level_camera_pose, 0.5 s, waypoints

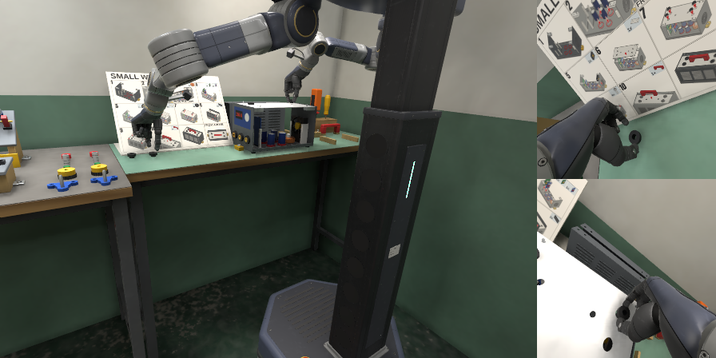R 102 92 1284, 0 100 0, -55 0 84, 11, tips 15 29 124, 16 65 125, 7 45 63, -10 43 56, -22 42 51. L -380 244 975, 0 100 0, 74 1 -67, 23, tips 15 -20 125, 15 -73 125, 6 -43 74, -10 -40 66, -21 -39 59. Base. Camera 1104, 2 34 94, 100 -5 0
R525523571500600500445500584011t500500500i500500500m500500500r500500500l500500500 L405561494500600500574501433023t500500500i500500500m500500500r500500500l500500500 B500500500

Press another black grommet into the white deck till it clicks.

R525525571500600500445500584000t502511497i501488496r500499500 Lt500499500
